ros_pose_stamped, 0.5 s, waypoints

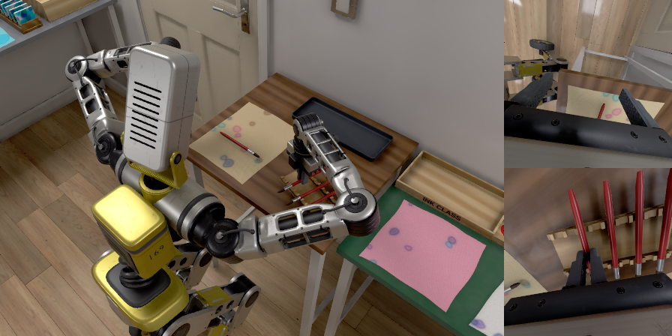R 397 -172 38, 0 0 -100, -27 -96 0, 9. L 322 282 112, 0 0 -100, 100 -1 0, 110. Base. Camera -275 -635 1004, 47 47 -75, 68 -73 -3
right_pose: {position: {x: 0.3973, y: -0.1715, z: 0.0380}, orientation: {x: 0.991, y: -0.137, z: 0.000, w: 0.001}}
right_gripper: {position: 0.0087}
left_pose: {position: {x: 0.3219, y: 0.2815, z: 0.1123}, orientation: {x: -0.712, y: -0.703, z: -0.001, w: 0.001}}
left_gripper: {position: 0.1100}
base: {forward: 0.0000, left: 0.0000, turn_left: 0.000}

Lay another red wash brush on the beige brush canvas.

right_pose: {position: {x: 0.3919, y: -0.1081, z: 0.0745}, orientation: {x: 1.000, y: 0.031, z: 0.000, w: -0.001}}
right_gripper: {position: 0.0000}
left_pose: {position: {x: 0.3220, y: 0.2814, z: 0.1126}, orientation: {x: -0.712, y: -0.703, z: -0.001, w: 0.001}}
